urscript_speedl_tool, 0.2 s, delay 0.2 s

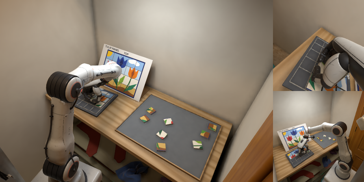R -266 819 900, -8 99 -15, -90 -1 44, 4, tips 27 48 153, 26 85 154, 9 62 105, -14 57 94, -31 56 85. Base. Camera 858, 2 62 78, 100 -4 0

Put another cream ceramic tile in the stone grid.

speedl(in_tool([0.000, 0.000, 0.000, 0.00, 0.00, 0.00]), a=5)
rq_move(178)
set_thumb([0.001, -0.019, -0.004])
set_index([0.012, -0.017, 0.005])
set_middle([0.000, 0.000, 0.000])
set_ring([0.000, 0.000, 0.000])
set_little([0.000, 0.000, 0.000])
set_base([0.000, 0.000, 0.00])
